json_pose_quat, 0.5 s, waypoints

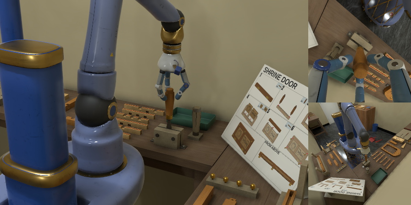R 421 -38 187, 1 1 -100, -17 98 1, 36, tips 0 -24 146, 22 13 147, -24 14 146. Base. Camera -808 -655 723, 81 45 -38, 49 -87 1
{"arm": {"position": [0.421, -0.038, 0.187], "rotation": [0.003, -0.087, 0.996, 0.006], "gripper": 0.036, "thumb": [0.000, -0.024, 0.146], "index": [0.022, 0.013, 0.147], "middle": [-0.024, 0.014, 0.146]}, "base": [0.000, 0.000, 0.000]}

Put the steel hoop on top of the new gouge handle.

{"arm": {"position": [0.421, -0.038, 0.198], "gripper": 0.049, "thumb": [0.000, -0.032, 0.146], "index": [0.028, 0.017, 0.146], "middle": [-0.028, 0.016, 0.146]}}
